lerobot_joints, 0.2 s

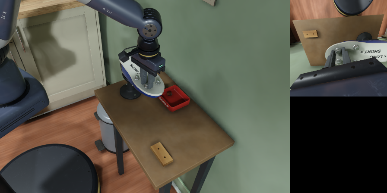R joints 52 42 77 0 60 -43, 369 -395 194, 0 0 -100, 15 99 0, 23. Torso joints 544. Camera -147 -753 752, 58 41 -71, 60 -80 3
{"j1.pos": 51.9, "j2.pos": 42.2, "j3.pos": 77.4, "j4.pos": -0.1, "j5.pos": 60.1, "j6.pos": -43.0, "grip.pos": 21, "t1.pos": 544.5}

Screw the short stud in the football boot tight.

{"j1.pos": 51.9, "j2.pos": 42.2, "j3.pos": 77.4, "j4.pos": 0.1, "j5.pos": 60.1, "j6.pos": -69.0, "grip.pos": 21, "t1.pos": 544.5}
